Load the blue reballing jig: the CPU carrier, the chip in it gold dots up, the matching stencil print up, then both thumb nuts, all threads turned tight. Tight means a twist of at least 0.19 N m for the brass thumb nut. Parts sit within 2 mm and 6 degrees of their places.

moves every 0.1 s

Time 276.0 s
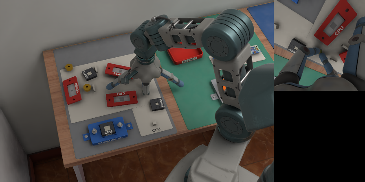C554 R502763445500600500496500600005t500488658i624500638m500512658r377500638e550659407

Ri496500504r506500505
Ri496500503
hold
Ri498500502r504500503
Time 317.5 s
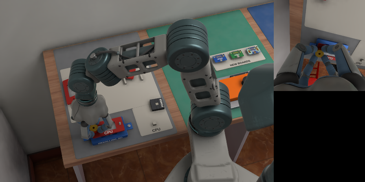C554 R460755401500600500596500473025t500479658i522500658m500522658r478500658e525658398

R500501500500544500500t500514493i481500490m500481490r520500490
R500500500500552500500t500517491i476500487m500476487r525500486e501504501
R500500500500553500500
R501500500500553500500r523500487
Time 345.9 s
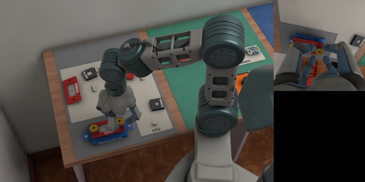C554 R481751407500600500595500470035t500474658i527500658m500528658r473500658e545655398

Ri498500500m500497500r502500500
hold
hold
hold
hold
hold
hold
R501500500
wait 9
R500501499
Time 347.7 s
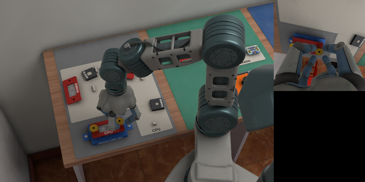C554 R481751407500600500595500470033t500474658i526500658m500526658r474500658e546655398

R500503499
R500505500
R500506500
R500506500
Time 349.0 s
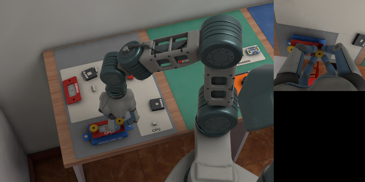C554 R481755407500600500593500463024t500479659i522500658m500521659r479500658e544655398

R500500500500543500500t500506497i494500497m500493497r506500497
R500501500500552500500t500510495i488500494m500488494r511500494
R500500500500553500500t500512495i485500493m500484492r515500493
R500500500500553500500t500511495r514500493
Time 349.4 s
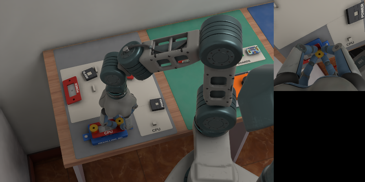C554 R481755407500600500548500412022t500480658i521500658m500520658r480500657e544655398

R500500500500553500500
R500500500500553500500i486500493
R500500500500554500500r513500494
R500500500499554500500
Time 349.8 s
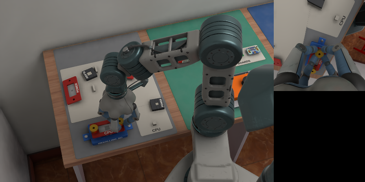C554 R481755407500600500481500402021t500480658i521500658m500520658r480500657e544655398

R500500500499553500500e501502502
R500500500500553500500
R500500500500553500500
R500500500500553500500
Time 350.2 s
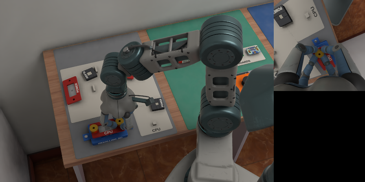C554 R481755407500600500412500452021t500480658i520500657m500520658r480500657e544656398

R500499500500553500500
R500500500499553500500
R500500500499553500500
R500500500500554500500
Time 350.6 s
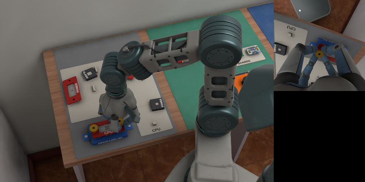C554 R481755407500600500404500528021t500480658i520500657m500520658r480500657e544655398

R500500500500554500500
R500500500500553500500
R500500500500553500500e502503500
R500500500500553500500
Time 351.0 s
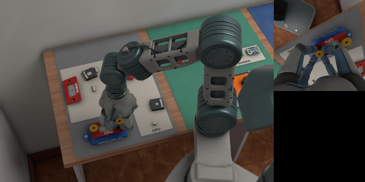C554 R481755407500600500452500588021t500480658i520500657m500520658r480500657e544656398

R500499500500553500500
R500500500500553500500
R500500500500554500500
R500500500500554500500
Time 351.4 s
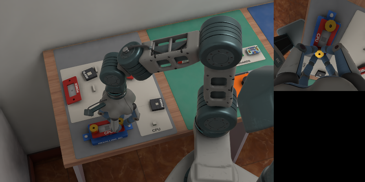C554 R481755407500600500528500596021t500480658i520500657m500520658r480500657e544656398

R500500500500553500500
R500500500500553500500
R500500500500553500500
R500500500500553500500
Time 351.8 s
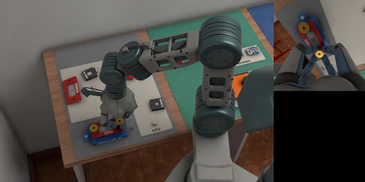C554 R481755407500600500588500548021t500480658i520500657m500520658r480500657e544656398

R500500500500550500500
R500500500500532500500
hold
hold
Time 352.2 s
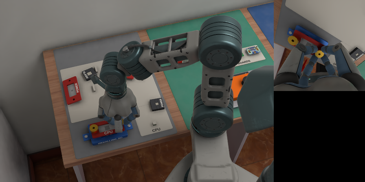C554 R481755407500600499600500502021t500480658i520500657m500520658r480500657e544656398

hold
Rt500505498i493500497m500492496r507500497
Rt500499500i499500500m500499500r499500500
Rt500498500i502500500m500502500r498500500
R500500500500496500500t500496500i504500500m500504500r496500500
R500500500500477500500
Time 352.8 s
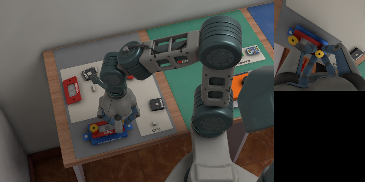C554 R481755407500600500600500503026t500478658i522500658m500522658r478500658e544656398

R500500500500457500500m500503500
R500500500500448500500m500501500
R500500500500447500500
R500500500500446500500
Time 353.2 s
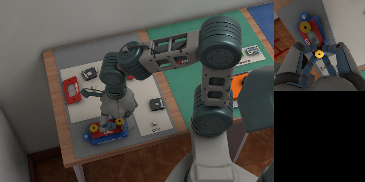C554 R481755407500600500580500560031t500475658i525500658m500525658r475500657e544656398

R500500500500446500500
R500500500500446500500
R500500500500446500500
R500500500500446500500
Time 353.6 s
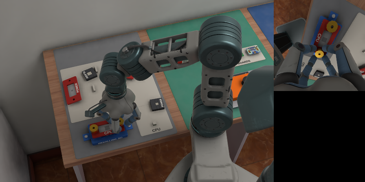C554 R481755407500600500503500600031t500475658i525500658m500525658r475500657e544656398

R500500500500447500500
R500500500500447500500
R500500500500446500500
R500499500500446500500
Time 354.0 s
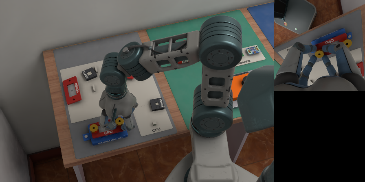C554 R481755407500600500431500573031t500475658i525500658m500525658r475500657e544656398

R500499500500446500500
R500500500500446500500
R500500501500446500500
R500500501500446500500
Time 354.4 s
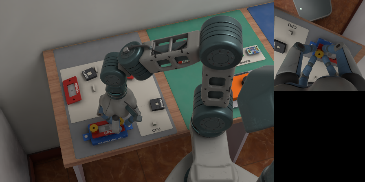C554 R481755407500600500400500502031t500475658i525500658m500525658r475500657e544656398

R500500500500447500500
R500500499500447500500
R500500500500446500500
R500500500501446500500
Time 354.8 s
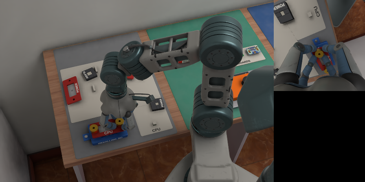C554 R481755407500600499422499438031t500475658i525500658m500525658r475500657e544656398

R500500500501446500500
R500500499500446500500
R500500500500446500500
R500500500500446500500
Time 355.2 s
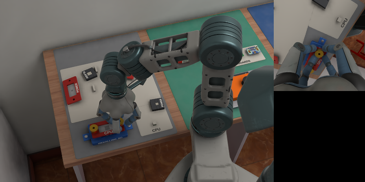C554 R481755407500600500490500401031t500475658i525500658m500525658r475500657e544656398

R500500500500446500500
R500500500500447500500
R500500500500447500500
R500500500500446500500
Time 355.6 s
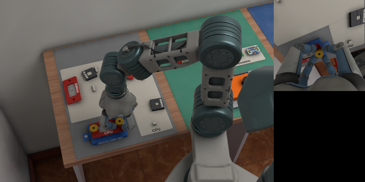C554 R481755407500600500571499429031t500475658i525500658m500525658r475500657e544656398

R500500500500449501500
R500500500500468501500
hold
hold
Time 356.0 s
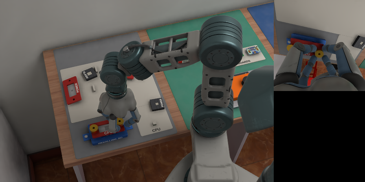C554 R481755407500600500596500471031t500475658i525500658m500525658r475500657e544656398

R500500500500500500500
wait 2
Rt500506500i494500500m500493500r505500500
R500500500500502500500
R500500500500505500500t500506499i494500499m500493499r505500500
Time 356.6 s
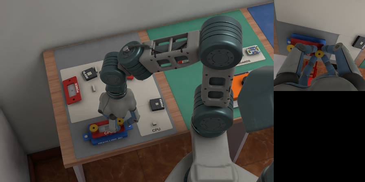C554 R481755407500600500595500470025t500478659i522500658m500522659r478500658e544656398

R500500500500510500500t500503498i497500498m500496498r502500499
R500500500500526500500t500506497i492500496m500490495r507500496
R500500500500543500500t500510496i487500494m500485493r512500494
R500500500500552500500t500511495i485500493m500484492r514500493
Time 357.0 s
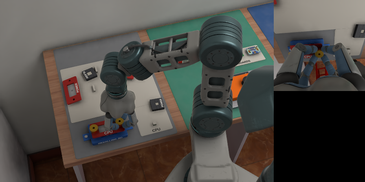C554 R481755407500600500578500438022t500479658i521500657m500521658r479500657e544656398

R500499500500553500500r513500494
R500499500500553499500
R500499500500554499500
R500499500500554500500
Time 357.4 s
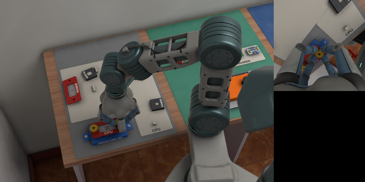C554 R481755407500600500521500402022t500480658i520500657m500521658r479500657e544656397

R500499500500553500500e502502502
R500499500500553500500
R500499500500553500500
R499499500500554500500
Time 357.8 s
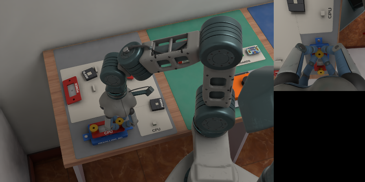C554 R481755407500600500438500422022t500480658i520500657m500521658r479500657e544656398

R500499500500554500500
R500499500500553500500
R500499500500553500500
R500499500500554500500
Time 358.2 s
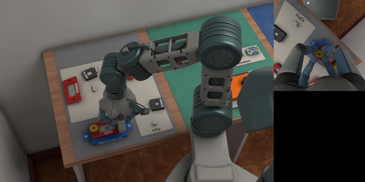C554 R481755407500600500402500479022t500480658i520500657m500521658r479500657e544656398

R500499500500554500500
R500499500500553500500
R500499500500553500500
R500499500500553500500
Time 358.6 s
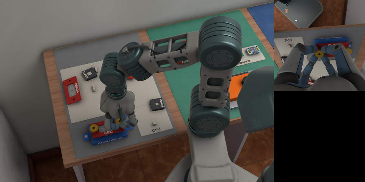C554 R481755407500600500422500563022t500480658i520500657m500521658r479500657e544656397

R500499500500553500500
R500499500500554501500
R500499500500554501500e502500503
R500499500500553500500
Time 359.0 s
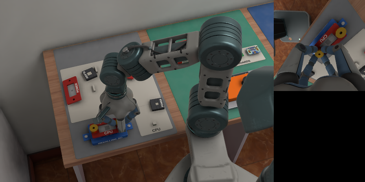C554 R481755407500600500490500599022t500480658i520500657m500520658r479500657e544656398

R500499500500553500500
R500499500500554500500
R500499500500554500500
R500499500500553500500
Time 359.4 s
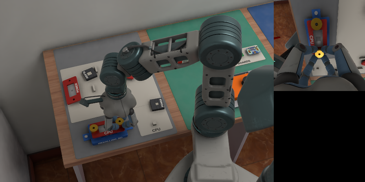C554 R481755407500600500564500577022t500480658i520500657m500521658r479500657e543656398

R500499500500553500500
R500499500500553501500
R500499500500550500500
R500499500500532500500
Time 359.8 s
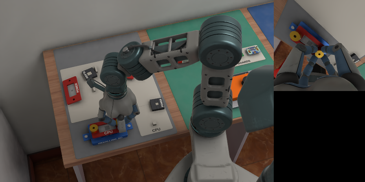C554 R481755407500600500598500520022t500480658i520500657m500521658r479500657e544655398

hold
hold
R500499500500500500500
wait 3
R500498500
hold
hold
Rt500505498i493500497m500492496r506500497
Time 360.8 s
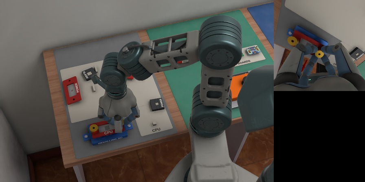C554 R481755407500600500600500501022t500480658i520500657m500521658r479500657e544655398

R500498500500499500500t500499500i499500500m500499500r500500499
Rt500498500i502500500m500502500r498500500
R500498500500496500500t500496500i504500500m500504500r496500500
R500499500500478500500r497500500
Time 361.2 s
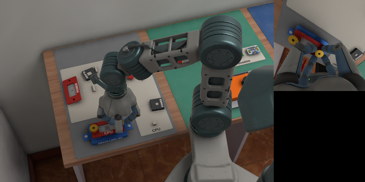C554 R481755407500600500600500508029t500476658i523500658m500524658r476500657e544655398

R500500500500458500500r499500500
R500500500500448500500
R500500500500446500500m500500499
R500500500500446500500
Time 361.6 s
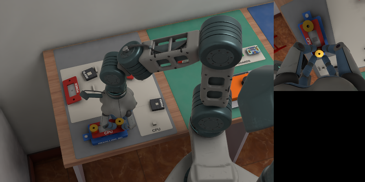C554 R481755407500600500567500574031t500475658i525500658m500525658r476500657e544655398

R500500500500446500500
R500500500500446500500
R500500500500446500500
R500500500500446500500
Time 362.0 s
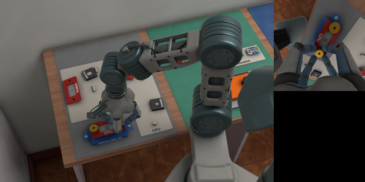C554 R481755407500600500494500600031t500475658i525500658m500525657r476500657e544655398

R500500500500446500500
R500500500500446500500
R500500500500446500500
R500500500500447500500
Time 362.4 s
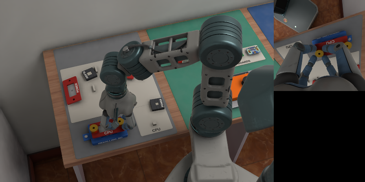C554 R481755407500600500425500566031t500475658i525500658m500525657r476500657e544655398

R500500500500447500500
R500500500500446500500
R500500500500446500500
R500500500500446500500
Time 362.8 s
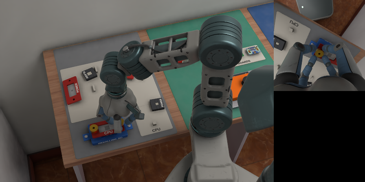C554 R481755407500600499400500493031t500475658i525500658m500525657r476500657e544655398

R500500500501446500500
R500500500501446500500
R500500500500446500500
R500500500500446500500
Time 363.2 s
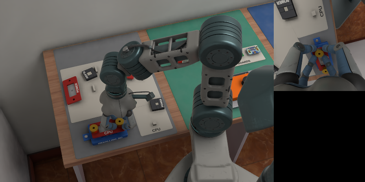C554 R481755407500600500436500423031t500475658i525500658m500525657r476500657e544655398

R500500500500447500500
R500499500500447500500
R500499500500446500500
R500500500501446500500
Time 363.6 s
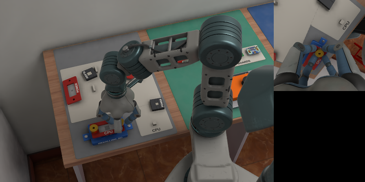C554 R481755407500600500509500400031t500475658i525500658m500525657r476500657e544655398

R500500500501446500500
R500500500500446500500
R500500500500446500500
R501500500500446500500
